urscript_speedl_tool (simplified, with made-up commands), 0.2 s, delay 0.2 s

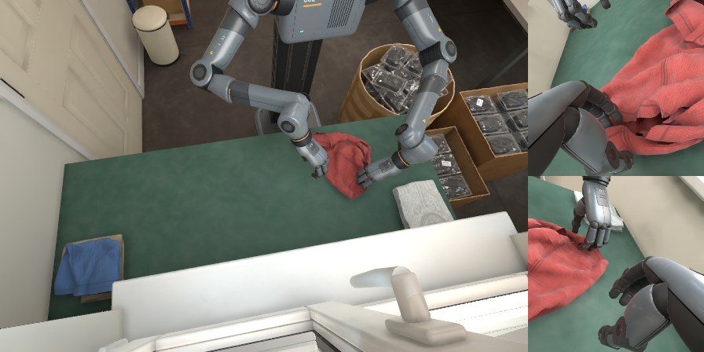R 180 856 396, -1 100 1, 77 1 -64, 40, tips 17 18 124, 26 75 125, 6 75 124, -15 75 121. L 403 946 382, 0 100 0, 94 0 35, 42, tips 17 -18 123, 26 -76 125, 6 -76 125, -15 -76 121. Base. Camera 974, 1 93 38, 100 -1 0

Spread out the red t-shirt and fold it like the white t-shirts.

right: speedl(in_tool([0.000, 0.000, 0.000, 0.00, 0.00, 0.00]), a=5)
right: rq_move(147)
right: set_thumb([0.000, 0.000, 0.000])
right: set_index([0.000, 0.000, 0.000])
right: set_middle([0.000, 0.000, 0.000])
right: set_ring([0.000, 0.000, 0.000])
left: speedl(in_tool([0.000, 0.000, 0.000, 0.00, 0.00, 0.00]), a=5)
left: rq_move(184)
left: set_thumb([0.000, -0.011, 0.000])
left: set_index([-0.002, 0.022, 0.000])
left: set_middle([0.000, 0.021, 0.000])
left: set_ring([0.002, 0.018, 0.000])
set_base([0.000, 0.000, 0.00])
